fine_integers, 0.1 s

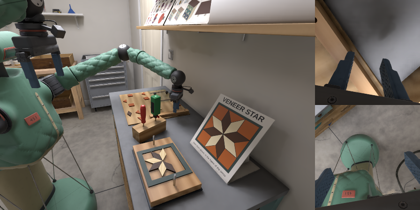R 429 -205 410, 0 0 -100, 0 -100 0, 110. L 887 204 80, 0 0 -100, -41 -91 0, 41. Camera 783 -668 553, -2 89 -45, 100 2 0
42885,-20517,41031,-31414,-1,37,11000,88712,20437,8037,-30725,6519,-70,4099

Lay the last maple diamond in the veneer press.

42865,-20497,41029,-31429,0,20,11000,85428,24853,7906,-30726,6521,13,4099
